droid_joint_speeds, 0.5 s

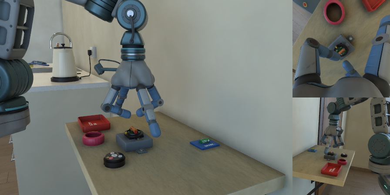R joints -21 63 8 111 0 62 -29, 466 -166 61, 0 0 -100, 98 -22 0, 15, tips 0 -17 127, 124 0 138, 0 17 127, -124 0 138. Torso joints 541. Base. Camera 127 -651 250, 60 77 -21, 79 -62 0

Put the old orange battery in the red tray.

[-0.01, 0.01, 0.11, 0.11, 0.00, -0.22, 0.00, 0.91, 0.000, 0.000, 0.000, 0.000, 0.000, 0.000, 0.000, 0.000, 0.000, 0.000, 0.000, 0.000, 0.000, 0.000, 0.000, 0.000]
